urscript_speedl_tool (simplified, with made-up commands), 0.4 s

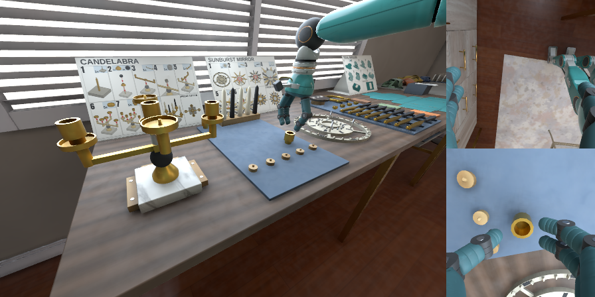R 219 194 501, -1 100 -1, -32 1 95, 40, tips 0 -29 145, 12 28 146, -12 29 146. L -452 -119 -257, 0 100 0, 83 0 56, 126, tips 0 75 145, 12 -74 147, -12 -74 147. Base. Head -34 30. Camera 277, 0 50 87, 100 0 0

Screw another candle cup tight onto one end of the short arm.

right: speedl(in_tool([-0.014, 0.002, 0.025, -0.01, 0.00, -0.09]), a=5)
right: rq_move(173)
right: set_thumb([0.000, 0.000, 0.000])
right: set_index([0.000, 0.000, 0.000])
right: set_middle([0.000, 0.000, 0.000])
left: speedl(in_tool([0.000, 0.000, 0.000, 0.00, 0.00, 0.00]), a=5)
left: rq_move(0)
left: set_thumb([0.000, 0.000, 0.000])
left: set_index([0.000, 0.000, 0.000])
left: set_middle([0.000, 0.000, 0.000])
set_base([0.000, 0.000, 0.000])
set_head([0.00, 0.00])
